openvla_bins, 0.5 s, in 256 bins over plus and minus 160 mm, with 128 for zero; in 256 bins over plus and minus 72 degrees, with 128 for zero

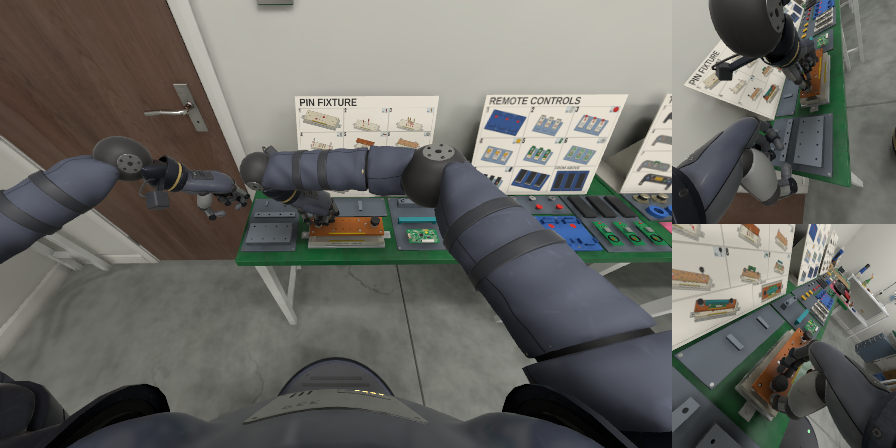R -49 -11 610, 0 61 79, 98 -17 14, 31, tips 15 24 124, 24 70 125, 6 70 126, -10 40 62, -22 39 56. L -262 -28 561, 0 61 79, -81 46 -35, 11, tips 18 -28 106, 17 -66 108, 7 -43 74, -10 -40 66, -21 -39 59. Base. Head 0 52. Camera 1350, 0 -62 -79

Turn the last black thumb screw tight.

127 128 128 128 64 46 82 128 128 128 128 128 128 128 128 128 128 129 129 128 128 129 128 128 128 128 128 128 31 128 128 128 128 128 128 128 128 128 128 128 128 128 128 128 128 128 128 128 128
